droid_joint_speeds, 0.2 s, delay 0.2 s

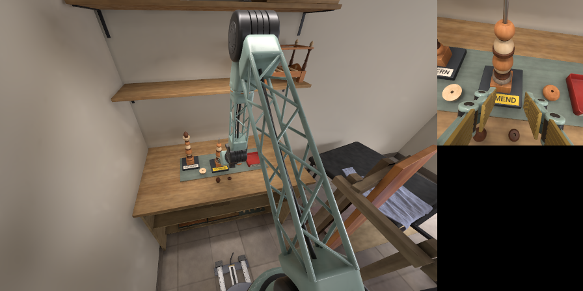R joints 2 50 133 0 -43 0, 797 -26 173, 64 -2 -77, -4 -100 0, 55. Torso joints 334. Base. Camera 64 191 934, 76 -17 -63, -22 -98 0

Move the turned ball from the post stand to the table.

[-0.05, -0.23, -0.13, -0.01, 0.37, -0.01, 0.69, 0.000, 0.000, 0.000, 0.00]
